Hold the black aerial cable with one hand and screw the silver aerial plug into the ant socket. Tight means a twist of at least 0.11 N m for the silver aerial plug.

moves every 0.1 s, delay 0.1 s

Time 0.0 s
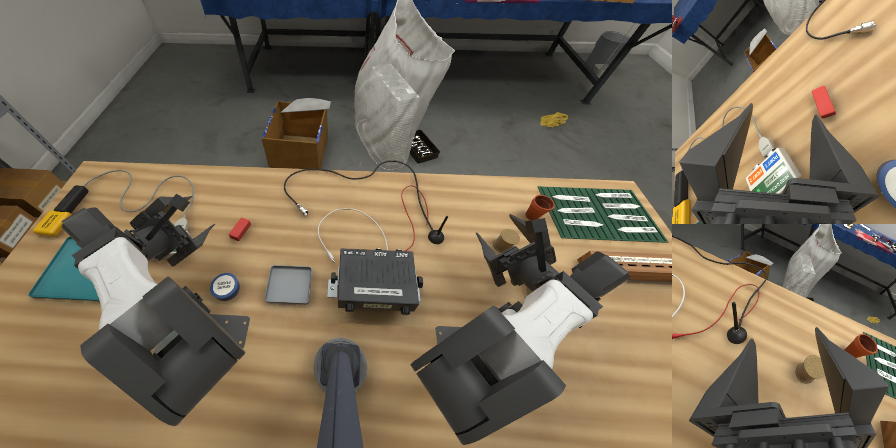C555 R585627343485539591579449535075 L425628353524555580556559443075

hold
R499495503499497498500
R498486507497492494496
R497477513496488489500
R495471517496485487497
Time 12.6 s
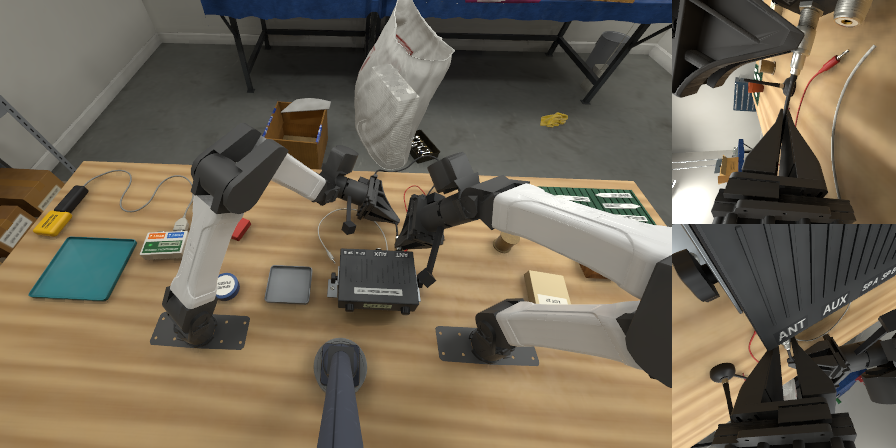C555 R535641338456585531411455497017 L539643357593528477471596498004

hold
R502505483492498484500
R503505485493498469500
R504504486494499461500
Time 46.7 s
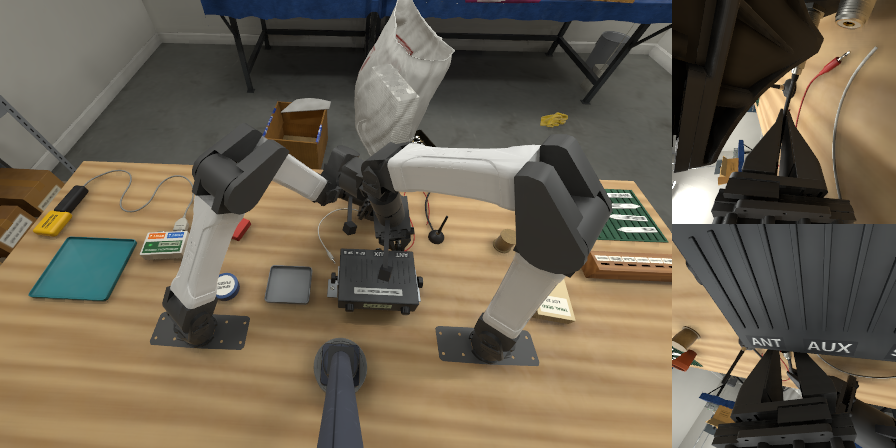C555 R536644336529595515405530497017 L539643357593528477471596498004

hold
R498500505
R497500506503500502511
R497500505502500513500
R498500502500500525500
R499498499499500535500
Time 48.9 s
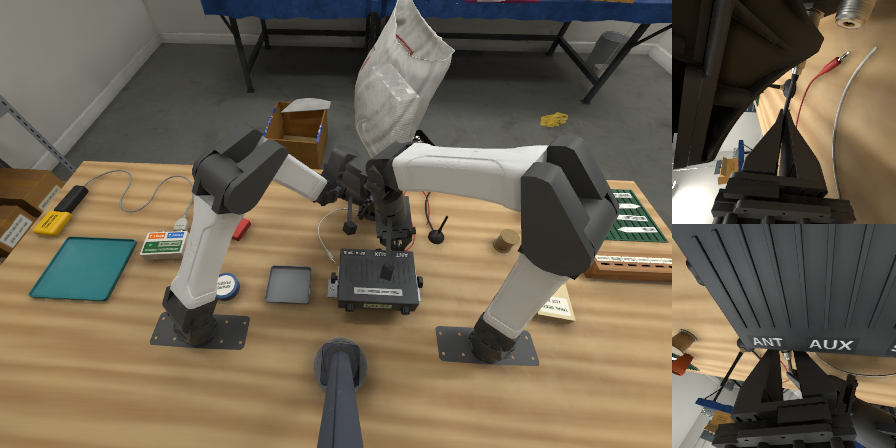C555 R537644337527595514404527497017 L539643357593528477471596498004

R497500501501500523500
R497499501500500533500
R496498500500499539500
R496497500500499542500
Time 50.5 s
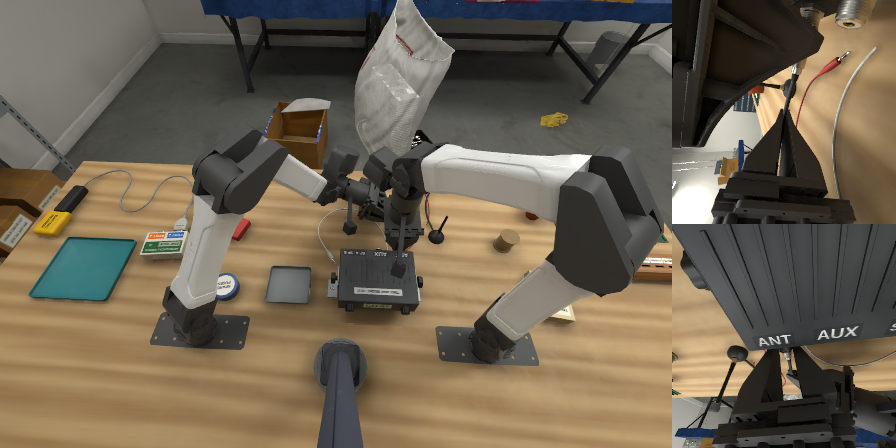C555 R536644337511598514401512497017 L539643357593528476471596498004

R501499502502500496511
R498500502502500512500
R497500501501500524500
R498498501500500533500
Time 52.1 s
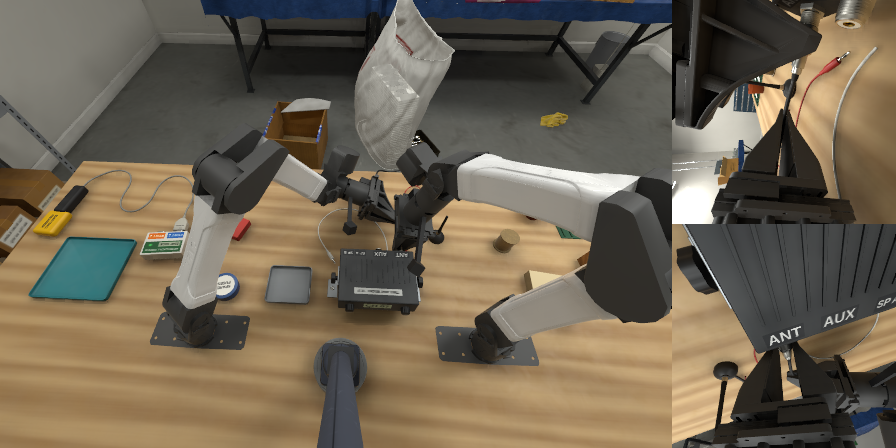C555 R535644337482598513402483497018 L539643357593528476471596498004

R504500501503500464500
R503500501502500479500
R502500501501500496511
R499500501500500512500
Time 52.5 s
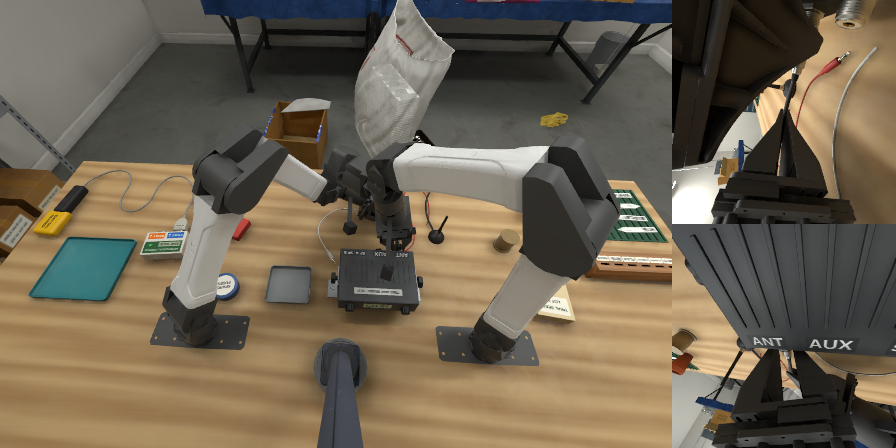C555 R537644337527595515404527497017 L539643357593528476471596498004

R497500501500500523500
R497499500500500533500
R496498500500499539500
R496497500500499542500
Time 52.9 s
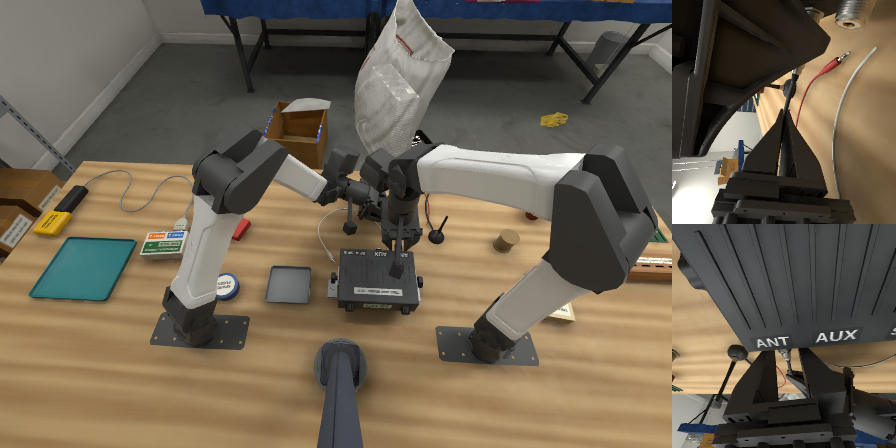C555 R536644337501599514400501497028 L539643357593528476471596498004

R495497500500499541500
R497497499501499533500
R498497499501499523484
R499497500501499509500
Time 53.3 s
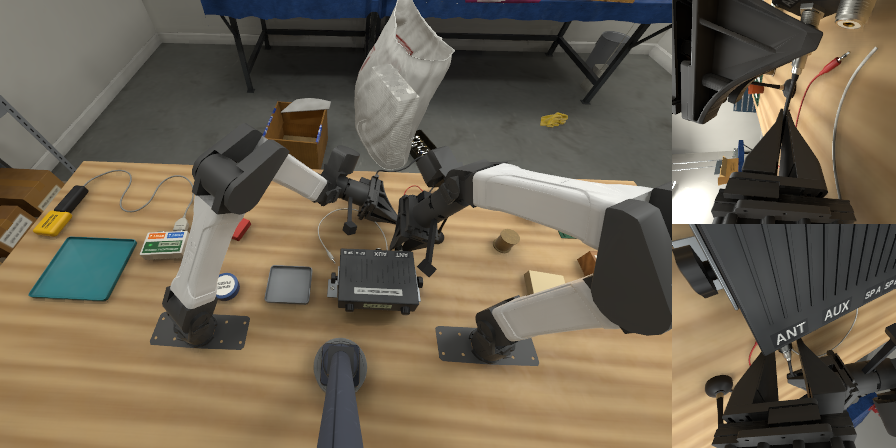C555 R534644337452587513412452498028 L539643357593528476471596498004

R499499501500500496500
R502501501500500479500
R502500502501500464500
R504501502502500455500
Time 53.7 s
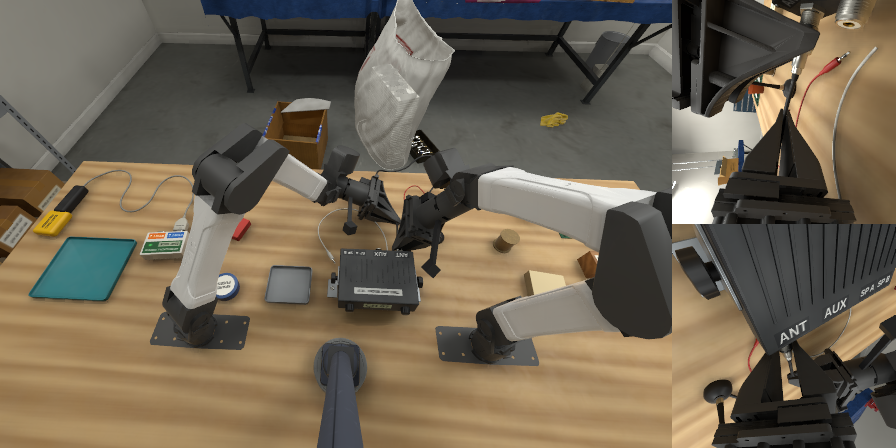C555 R534644337454588513411454498018 L539643357593528476471596498004

R505500502503500453500
R505500502503500457493
R504500502503500464504
R502500502502500477500
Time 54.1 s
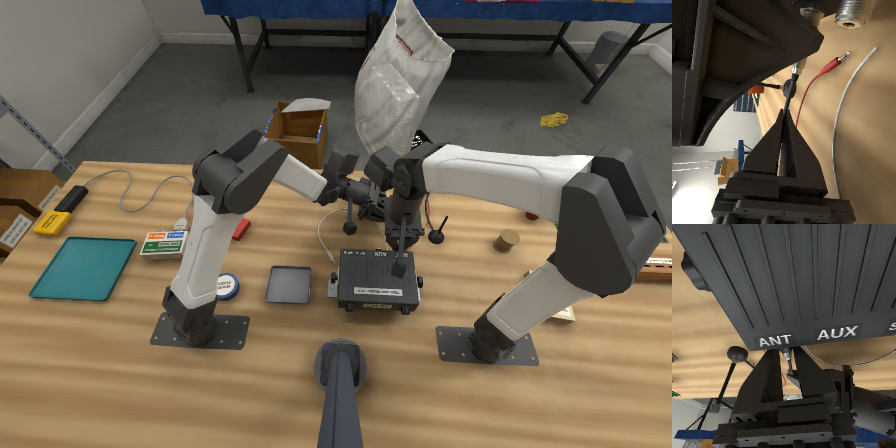C555 R536644337511598514401511497018 L539643357593528476471596498004

R501500503
hold
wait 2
R499501504502500498500
hold
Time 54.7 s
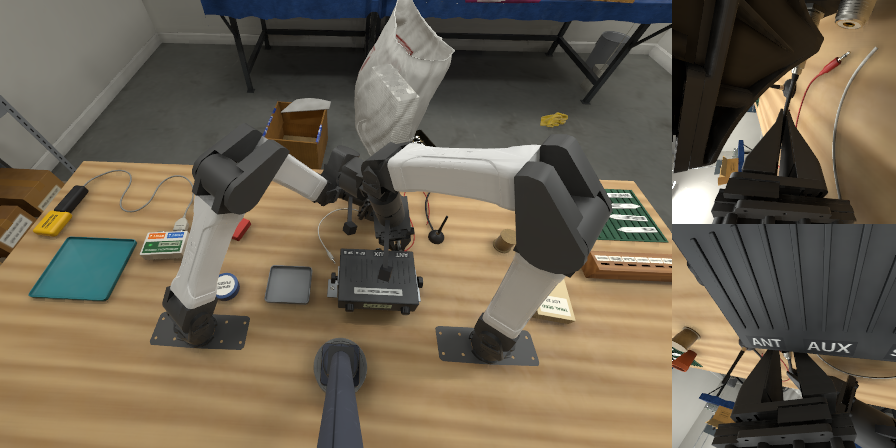C555 R536644336529595514404529497017 L539643357593528476471596498004

hold
R500500504503500500500
R500500504503500502511
R499500503502500513500
R498501501500500526500
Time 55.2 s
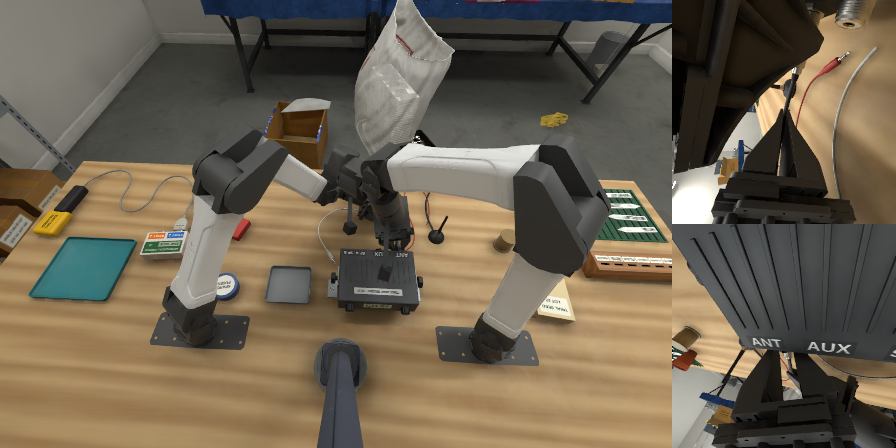C555 R536644337529595515404529497022 L539643357593528476471596498004

R498499501500500536500
R496497502500499540500
R495497501500498542500
R495497500500498541500
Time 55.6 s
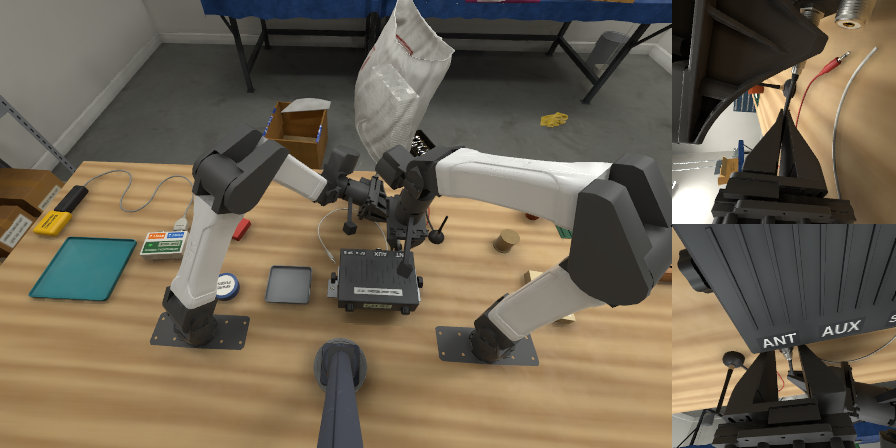C555 R535644337487598514401488498028 L539643357593528476471596498004

R497497498501499533500
R498497499501499522484
R499498500500500509500
R499499500500500497500
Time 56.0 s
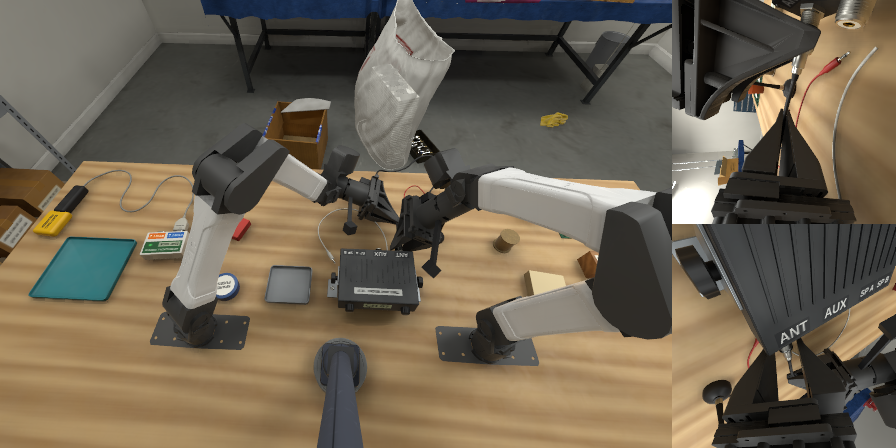C555 R534644337447584513415447497022 L539643357593528476471596498004

R501501501500501480500
R503501501500501464500
R504501501501501454494
R505500502502500453500
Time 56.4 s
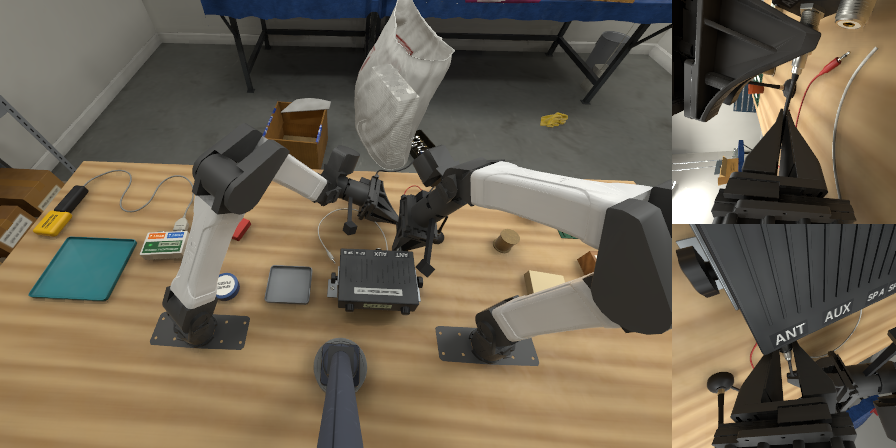C555 R534644337467593513406467497018 L539643357593528476471596498004

R504500502503500457500
R504500502503500465500
R503499502503500480500
R502500502501500495511
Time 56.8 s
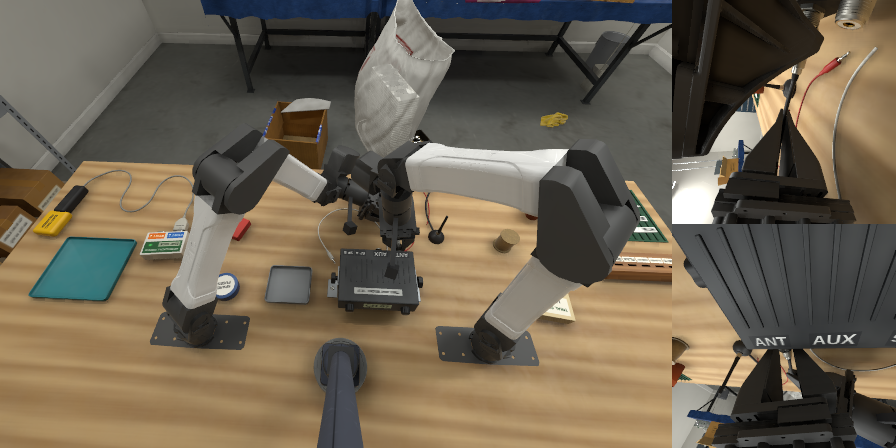C555 R536644337521597514402522497017 L539643357593528476471596498004

R499500502501500511500
R497500501501500523500
R498498500500500533500
R496497500500499539500
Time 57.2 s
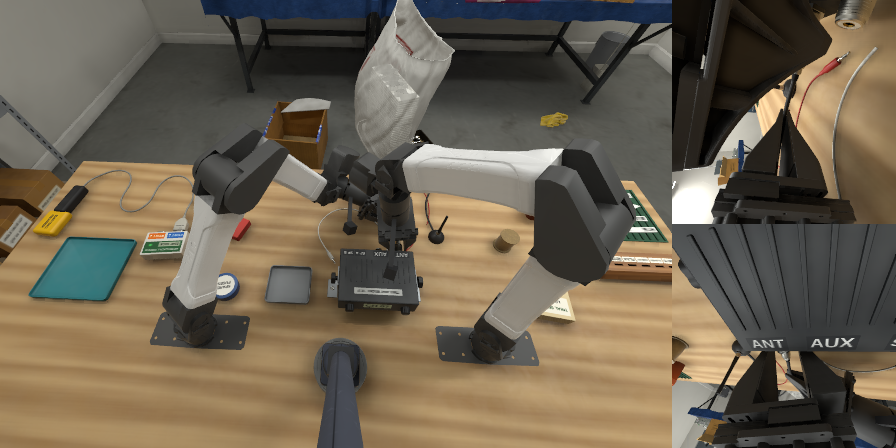C555 R536644337513598515401513498029 L539643357593528476471596498004

R495498500500499542500
R495498500500498541500
R496497500501498533500
R498497500501499523484
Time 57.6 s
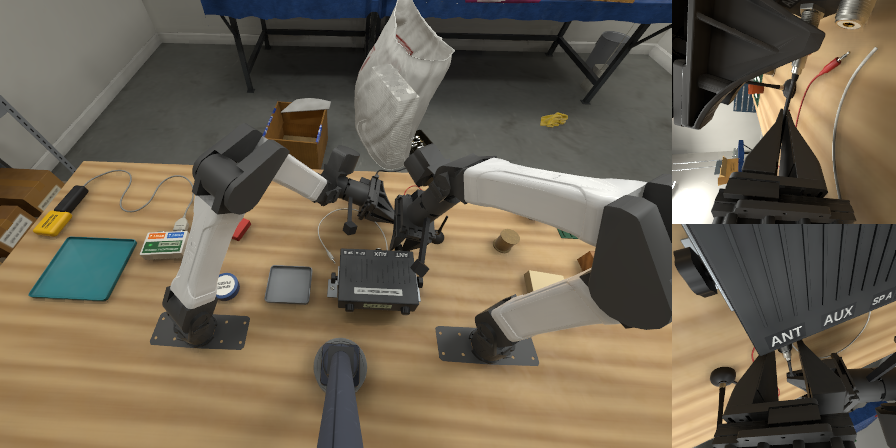C555 R534644337461591513408461498029 L539643357593528476471596498004

R499498500500500510500
R499500500500500497500
R500501500500500480500
R502501501501501464500
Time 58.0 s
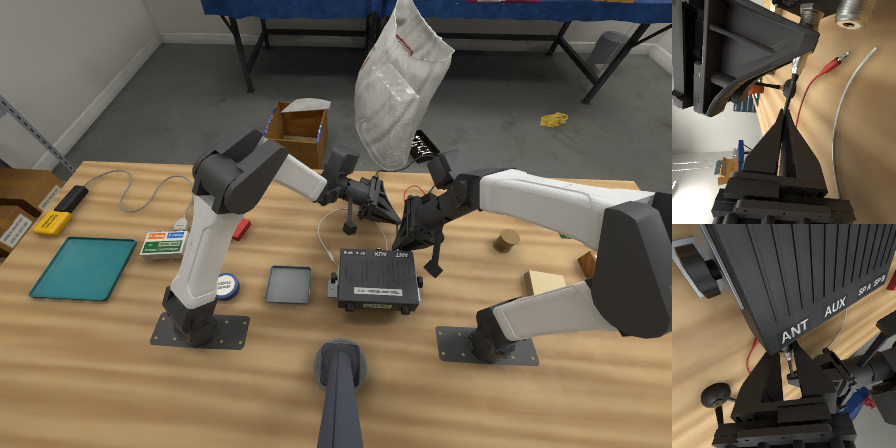C555 R534644337447584513415447497018 L539643357593528476471596498004

R504501501501501455493
R504501501502500453504
R504500501502500457500
R503499501502500465500
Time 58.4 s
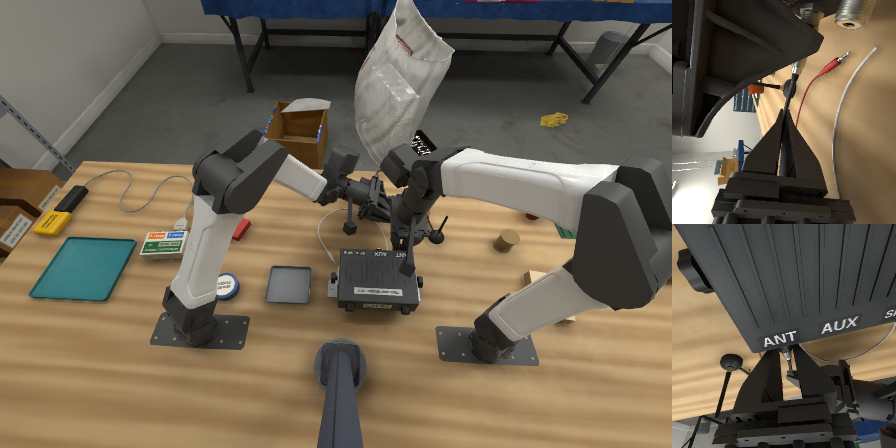C555 R535644337497599514400498497017 L539643357593528476471596498004

R502499501502500480500
R501499501502500496511
R499500501501500512500
R497500500500499523500
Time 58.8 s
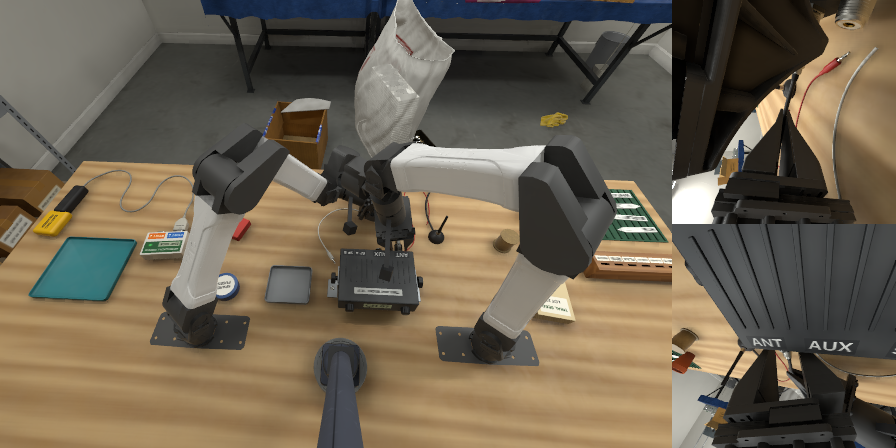C555 R537644337527595515404527498028 L539643357593528476471596498004

R497499501500500533500
R496498501500499539500
R496497500500499542500
R495497500500498542500
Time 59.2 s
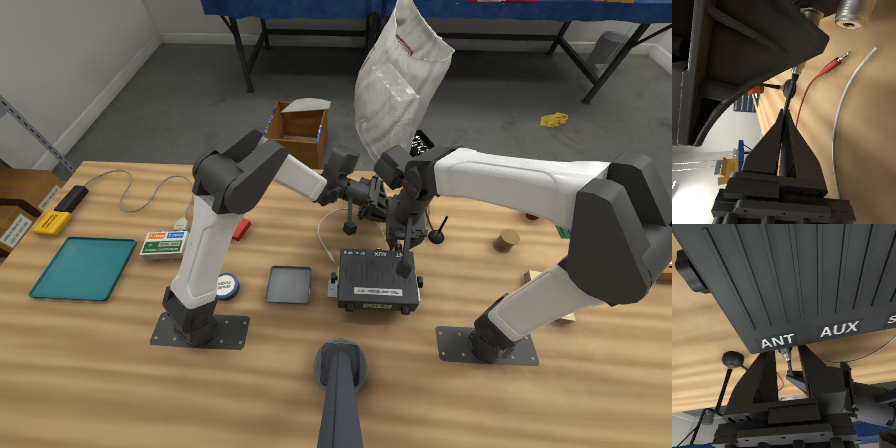C555 R535644337488598514401488498028 L539643357593528476471596498004

R497497499501499533500
R498497499501499522484
R499497500500500509500
R499499500499500497500
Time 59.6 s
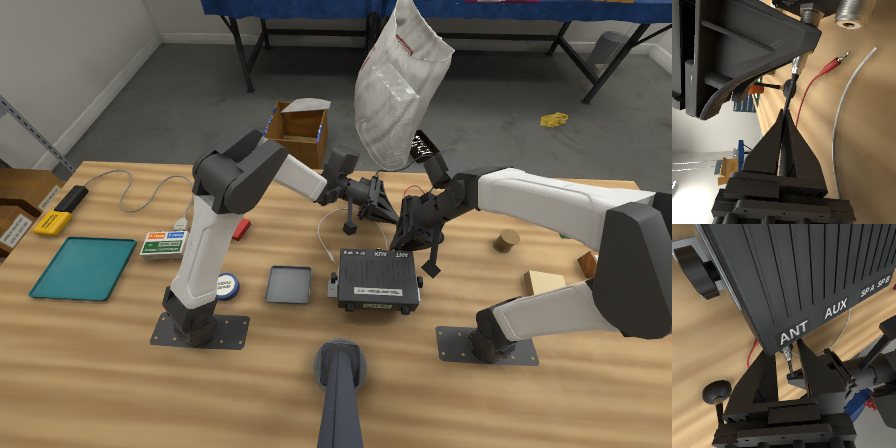C555 R534644337447584514415447497027 L539643357593528476471596498004

R500500501500500480500
R503501501501500464500
R504501502501501455494
R504500502502501453500
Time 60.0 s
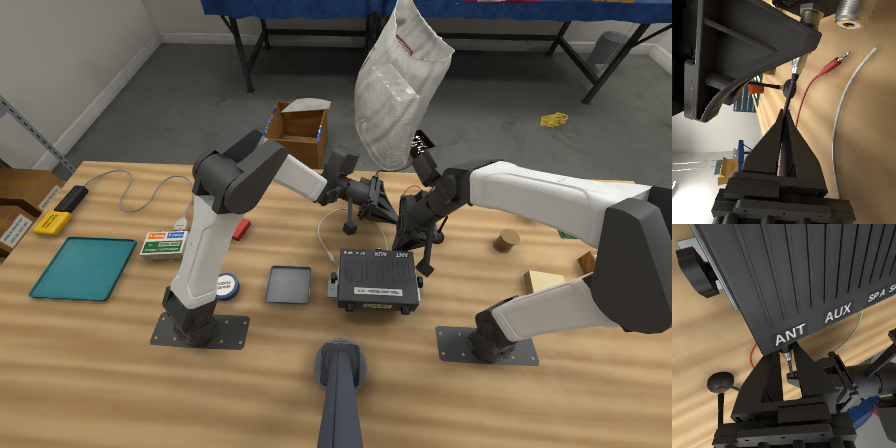C555 R534644337467593513406467497017 L539643357593528476471596498004

R504500502503500457500
R503499502503500465500
R502499502
R501499502502500496511
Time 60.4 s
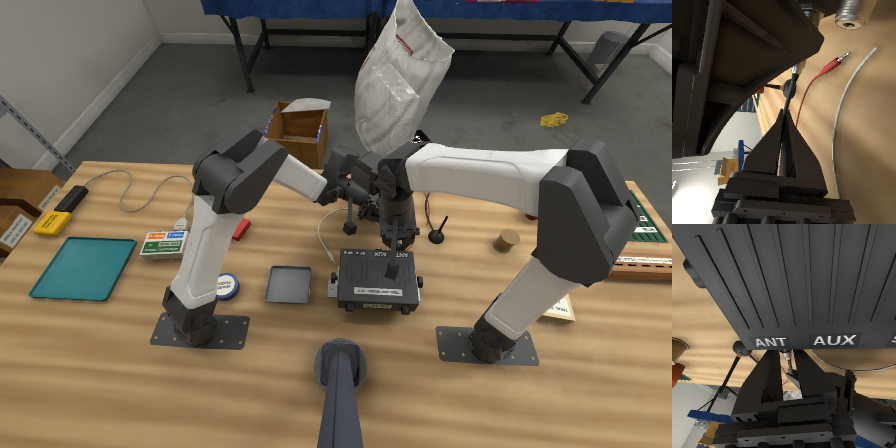C555 R536644336522597514403522497017 L539643357593528476471596498004

R498500502502499512500
R497500501501499523500
R498499501500500533500
R497498501500500540500
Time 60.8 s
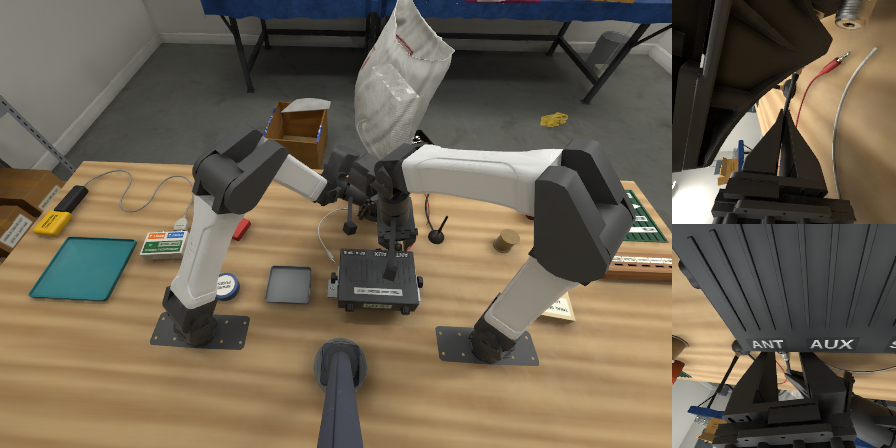C555 R536645337513598515401514497028 L539643357593528476471596498004

R496497500500499543500
R495497499500498541500
R496497499500498533500
R498497499500499523484
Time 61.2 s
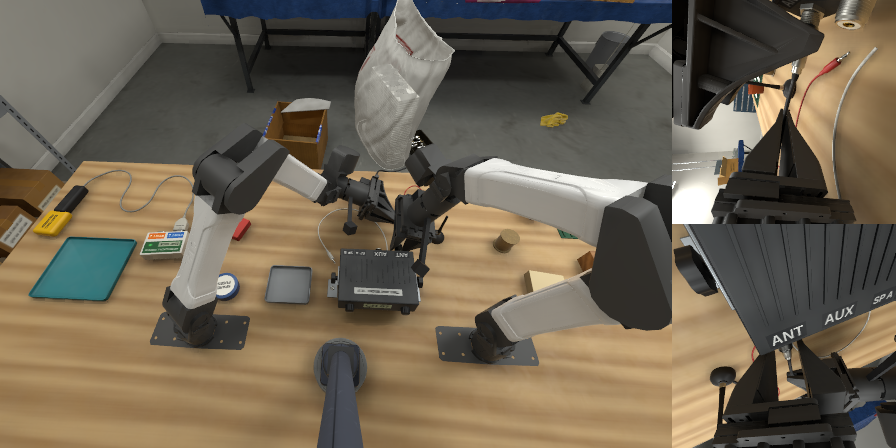C555 R534644337461591514408461497028 L539643357593528476471596498004

R499498500500500510500
R499499500500500497500
R501500501501500479500
R503501501501500463500
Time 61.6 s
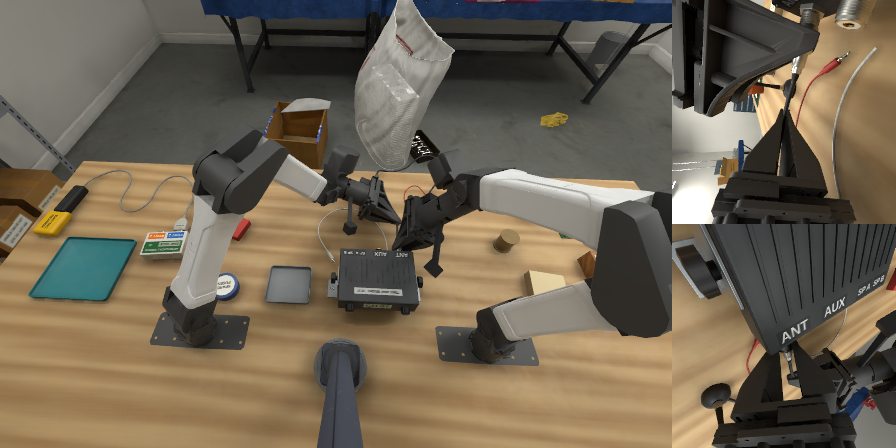C555 R534644337447584513415447497018 L539643357593528476471596498004

R504501501501501455493
R505500502502500454504
R504499502503500458500
R503499502503500464500
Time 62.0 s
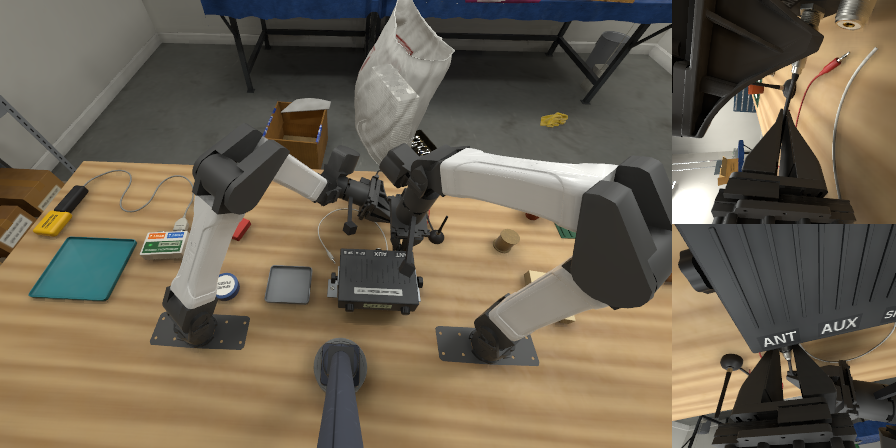C555 R535644337497599513400498497017 L539643357593528476471596498004

R502499502503500477500
hold
hold
hold
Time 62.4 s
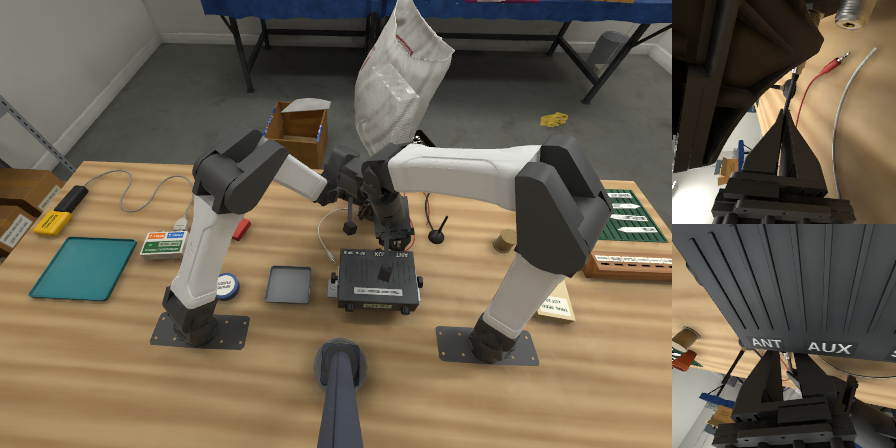C555 R536644336529595515405530497017 L539643357593528476471596498004

hold
R498500505
R497501506502500502511
R497500504502500513500
R497500501501500526500
R499498499500500536500
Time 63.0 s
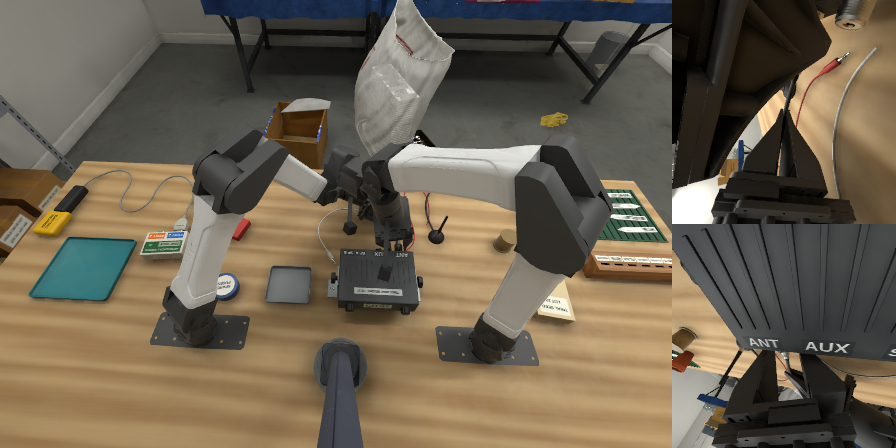C555 R536645337524596515403524497028 L540643357593528476471596498004

R497497500500499540500
R496497500500498542500
R496498500500498541500
R497497499500499533500
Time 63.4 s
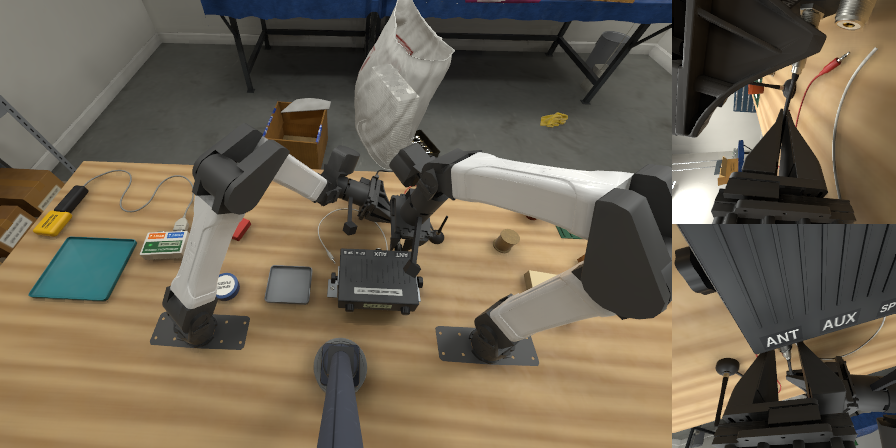C555 R535644337474595514404474497028 L539643357593528476471596498004

R497497499500499523484
R498498500500499509500
R499499500500500497500
R501500500500501480500
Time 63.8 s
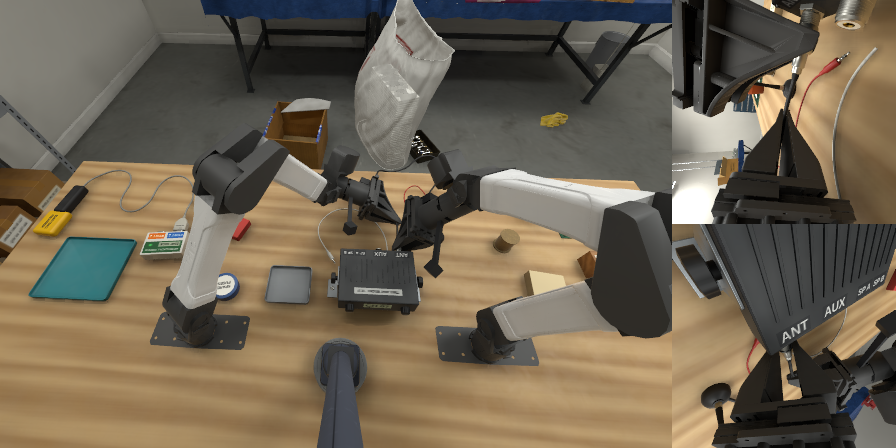C555 R534644337446583513416445497018 L539643357593528476471596498004

R503501501501500464494
R504501501501500455500
R505500501502500453500
R504500501503500457500
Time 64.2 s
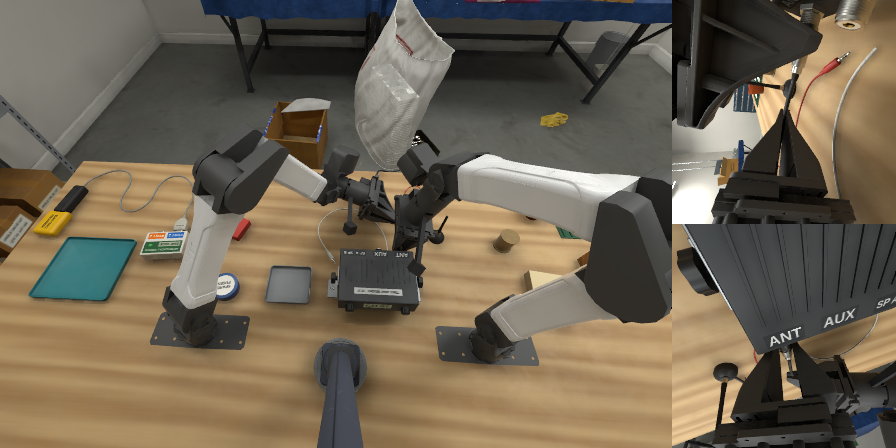C555 R535644337482597513402482497017 L539643357593528476471596498004

R503499501503500464500
R502499501
R501499502501500496511
R498499501501500512500
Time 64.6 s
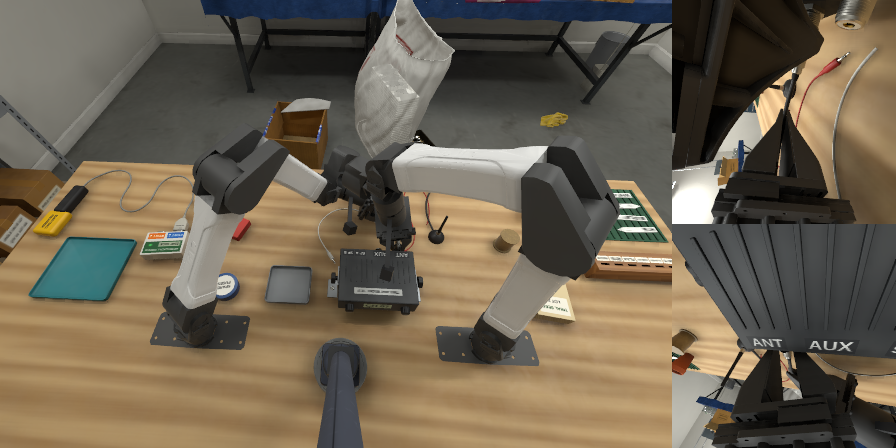C555 R537644337527595515404528497017 L540643357593528476471596498004

R497499501500500524500
R497498500500500534500
R496498500500499539500
R495497500500498542500
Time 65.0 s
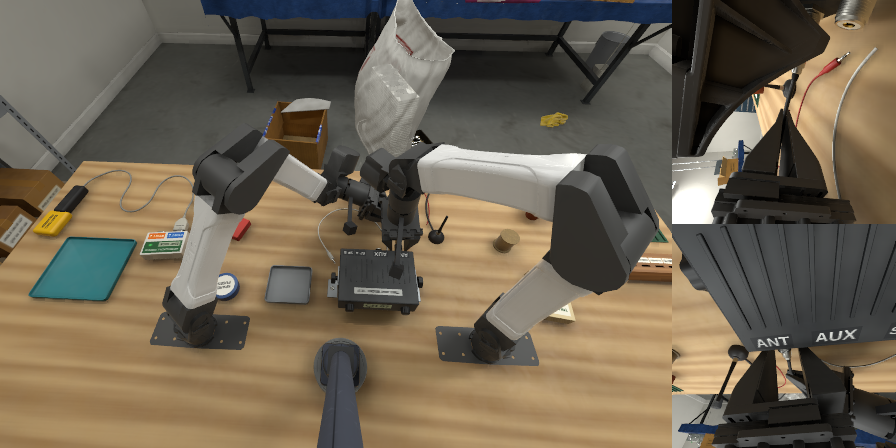C555 R536644337501599514400501498028 L540643357593528476471596498004

R496497500500498541500
R497497499501499533500
R498497499501499522484
R499498501500500509500
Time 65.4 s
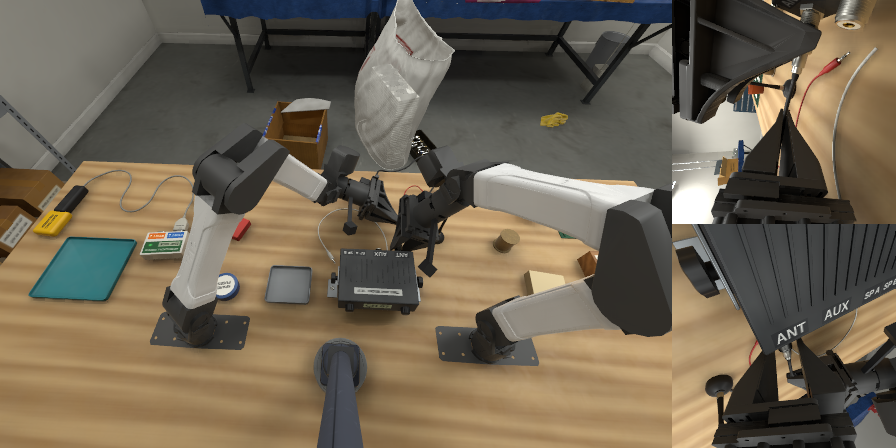C555 R534644337452587513412452497028 L540643357593528476471596498004

R499500501500500497500
R500500501500500480500
R502501501501501464500
R504501502502501455493
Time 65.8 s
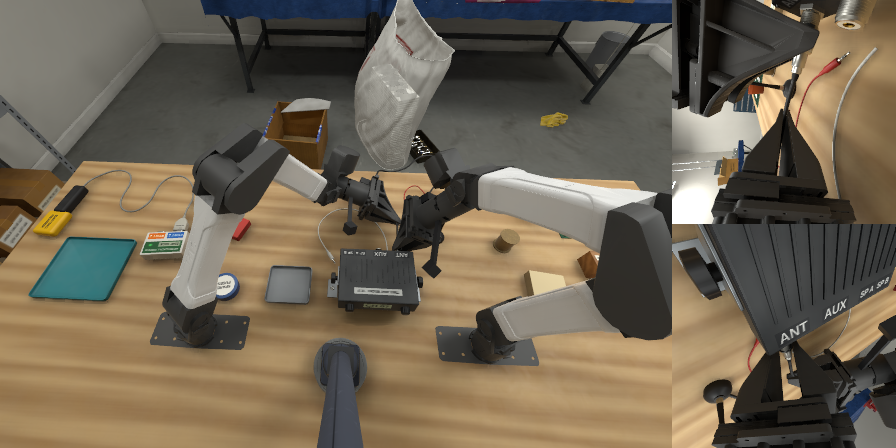C555 R534644337454588513411454497018 L539643357593528476471596498004

R505501502502500454504
R505500502502500457500
R504500502503500464500
R503500502
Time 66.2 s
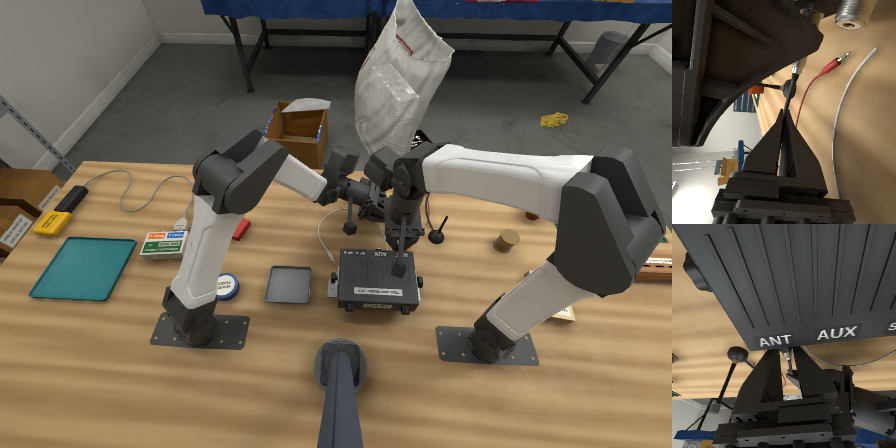C555 R536644336511599513401511497017 L540643357593528476471596498004

R501500502502500495511
R499500502501500511500
R498500502500499523500
R498498501500500534500
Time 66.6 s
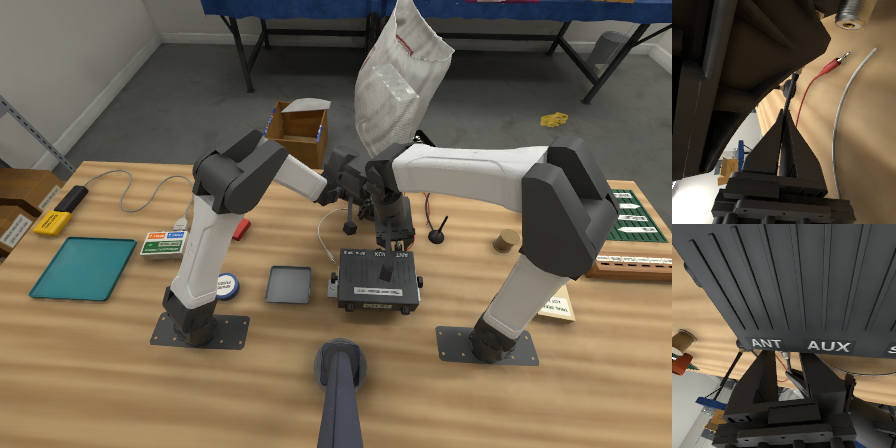C555 R536644337522596515403523497028 L540643357593528476471596498004

R496498500500499540500
R495497499500499542500
R495497500500498541500
R497497500501499533500
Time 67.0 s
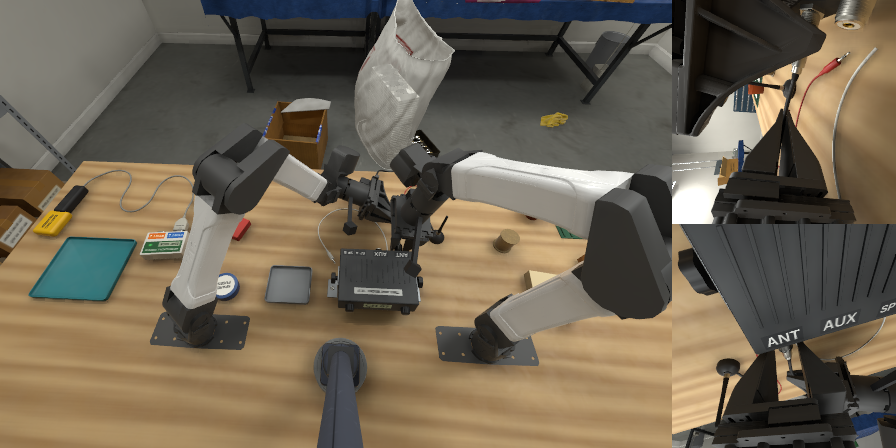C555 R535644337474596514404474498028 L540643357593528476471596498004

R498498500501499523484
R499498499500499509500
R499499500500500496500
R500500500500501480500
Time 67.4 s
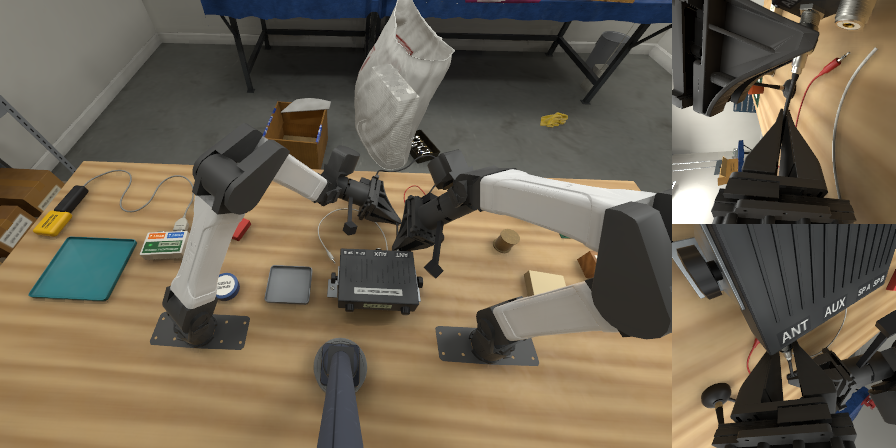C555 R534644337446583513416445497018 L540643357593528476471596498004

R502501500501501464500
R504501501501500455493
R505501501502500454504
R504500501502500457500
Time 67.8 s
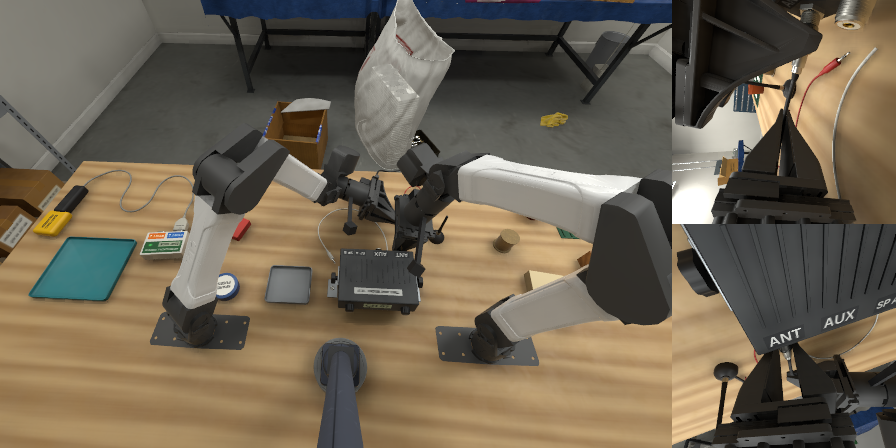C555 R535644337482597513402482497017 L540643357593528476471596498004

R504499501502500464500
R503499501
R501499501502500496511
R499500501501500511500
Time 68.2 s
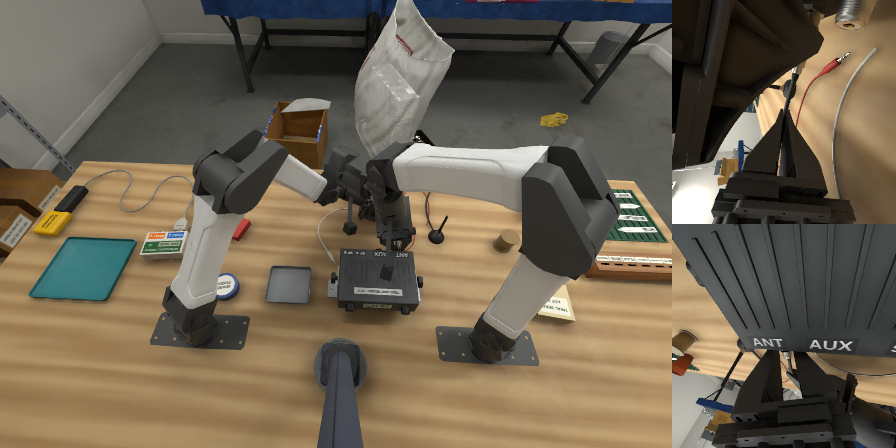C555 R537644336527595514404527497017 L540643357593528476471596498004

R498500501500499523500
R498499501500499533500
R496497501500499539500
R495497500500499543500
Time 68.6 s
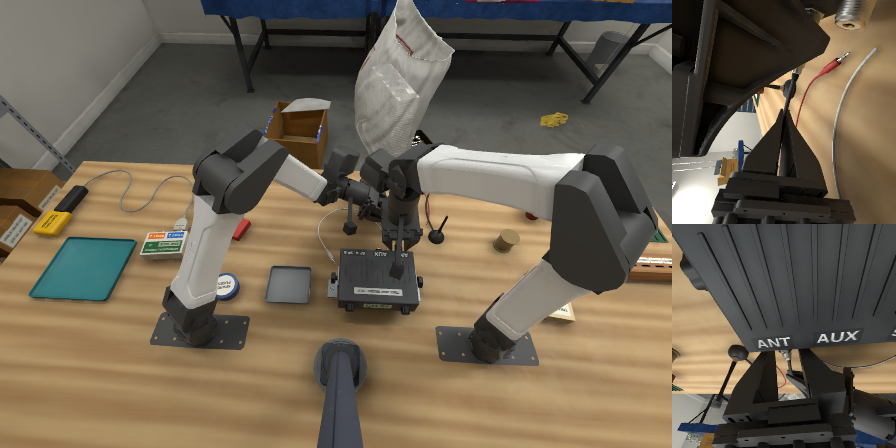C555 R536644337502599514400502497028 L540643357593528476471596498004

R496497499500499542500
R497497499501499533500
R497497499501499522484
R498498500500499509500
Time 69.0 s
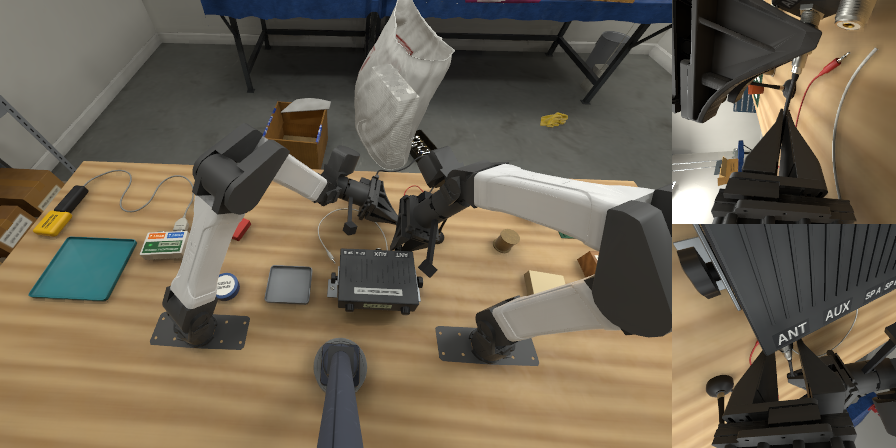C555 R534644337452587513412452497028 L540643357593528476471596498004

R499499500499500497500
R501500500500500480500
R503501500500500464494
R504501501501501455500
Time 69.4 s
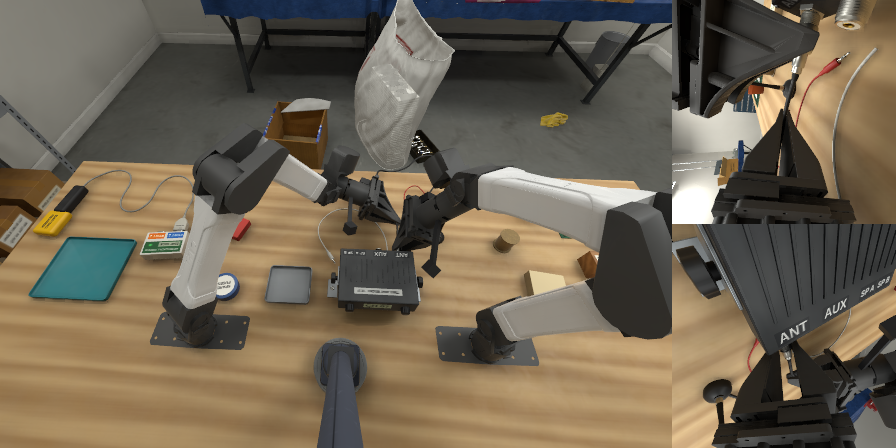C555 R534644337454588513411454497018 L540643357593528476471596498004

R505501501502501453500
R504500501503500457500
R503500502503500464500
R502500502502500477500
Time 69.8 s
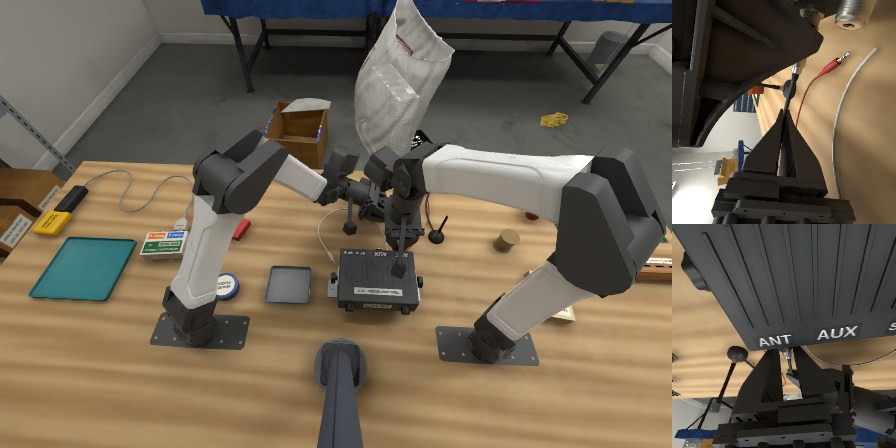C555 R536644337511598514401511497017 L540643357593528476471596498004

hold
hold
hold
R499501503
R500502502502500501511
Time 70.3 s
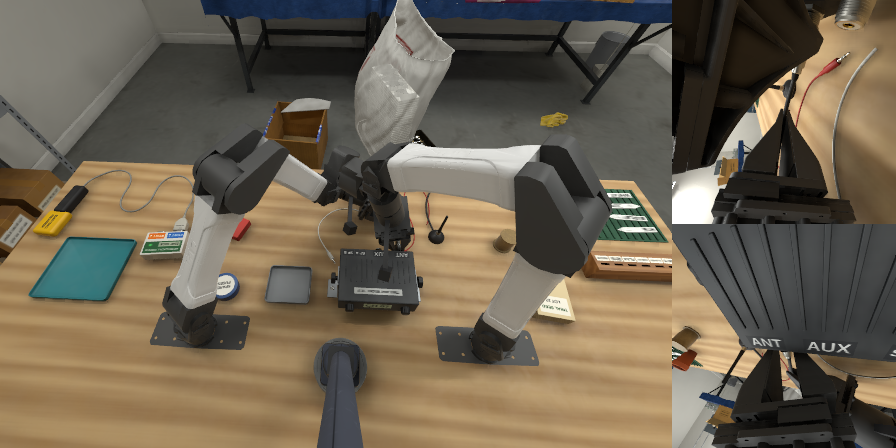C555 R536644336529595515405530497017 L540643357593528476471596498004

R499501502501500512500
R498500501500500525500
R497498500500500536500
R496497500500500541500
